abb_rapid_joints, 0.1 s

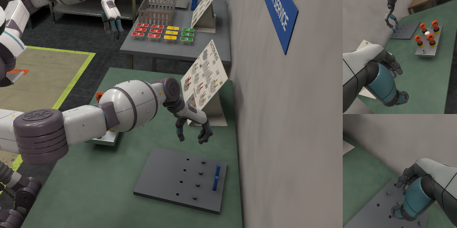R joints 136 22 -105 82 73 -60 60, 902 36 157, 0 -1 -100, 99 15 0, 51, tips 21 22 153, 34 94 155, 9 94 154. L joints 104 109 -53 110 126 -78 -39, 452 578 303, 0 0 -100, -71 71 0, 50, tips 21 -23 153, 30 -93 155, 6 -94 154. Torso joints 376. Base. Camera 888 -952 981, -6 81 -59, 99 12 6
T_ROB_R: MoveAbsJ [135.7,21.6,-105.4,82.4,72.6,-60.4,60.1], vmax, fine, tool0;
T_ROB_R: g_MoveTo 51.3;
T_ROB_R: Set_thumb [21.5,22.1,152.9];
T_ROB_R: Set_index [33.5,93.6,154.9];
T_ROB_R: Set_middle [8.8,93.9,154.3];
T_ROB_L: MoveAbsJ [104.4,109.3,-53.1,110.0,126.2,-78.5,-39.4], vmax, fine, tool0;
T_ROB_L: g_MoveTo 49.8;
T_ROB_L: Set_thumb [21.3,-23.0,153.2];
T_ROB_L: Set_index [29.7,-92.8,154.6];
T_ROB_L: Set_middle [6.0,-93.6,154.3];
Set_torso [375.5];
Set_base [0.0,0.0,0.0];

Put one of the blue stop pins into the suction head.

T_ROB_R: MoveAbsJ [133.3,20.4,-104.9,73.4,74.9,-57.1,51.7], vmax, fine, tool0;
T_ROB_R: Set_thumb [21.5,22.2,153.0];
T_ROB_R: Set_middle [8.8,93.3,154.3];
T_ROB_L: MoveAbsJ [104.3,109.3,-53.4,110.0,126.2,-78.3,-39.5], vmax, fine, tool0;
T_ROB_L: g_MoveTo 49.3;
T_ROB_L: Set_thumb [21.3,-23.1,153.2];
T_ROB_L: Set_index [29.7,-92.8,154.7];
Set_torso [377.6];
Set_base [0.1,-0.1,0.0];
